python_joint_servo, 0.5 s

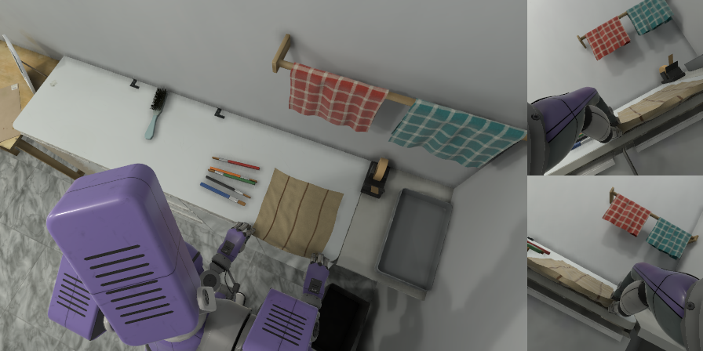R joints -27 9 3 115 -16 11 30, 308 -201 817, 66 13 -74, 74 -1 67, 0, tips 14 41 125, 21 51 126, 4 51 125, -13 49 122. L joints 45 33 -110 111 -64 -92 114, 310 33 818, 66 -15 -73, -74 1 -67, 0, tips 14 -41 124, 22 -51 126, 4 -48 124, -13 -49 122. Torso joints 485. Base. Camera 144 -190 1965, 30 21 -93, 39 -92 -8
right.servo_j([-0.470, 0.148, 0.051, 2.003, -0.287, 0.193, 0.526])
right.gripper.move(0.000)
right.move_thumb(0.014, 0.041, 0.125)
right.move_index(0.021, 0.051, 0.126)
right.move_middle(0.004, 0.051, 0.125)
right.move_ring(-0.013, 0.049, 0.122)
left.servo_j([0.780, 0.575, -1.915, 1.938, -1.112, -1.604, 1.992])
left.gripper.move(0.000)
left.move_thumb(0.014, -0.041, 0.124)
left.move_index(0.022, -0.051, 0.126)
left.move_middle(0.004, -0.048, 0.124)
left.move_ring(-0.013, -0.049, 0.122)
torso.move(0.485)
base.move(0.000, 0.000, 0.000)

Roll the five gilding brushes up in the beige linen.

right.gripper.move(0.042)
right.move_thumb(0.015, 0.018, 0.124)
right.move_index(0.021, 0.076, 0.125)
right.move_middle(0.004, 0.075, 0.125)
right.move_ring(-0.013, 0.076, 0.122)
left.gripper.move(0.042)
left.move_thumb(0.015, -0.019, 0.125)
left.move_index(0.021, -0.076, 0.126)
left.move_middle(0.004, -0.076, 0.125)
left.move_ring(-0.012, -0.076, 0.121)
